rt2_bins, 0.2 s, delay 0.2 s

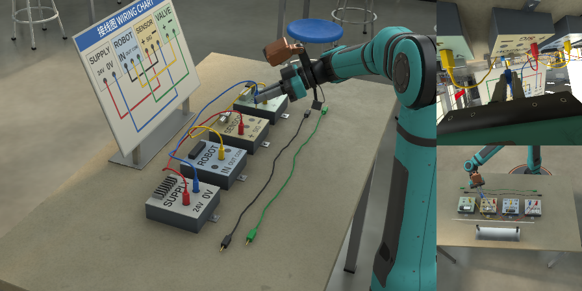R 547 -399 117, 80 43 -42, -47 88 0, 12. Camera 40 865 835, 38 -75 -54, -89 -45 1

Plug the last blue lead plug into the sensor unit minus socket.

0 129 129 121 128 128 128 255
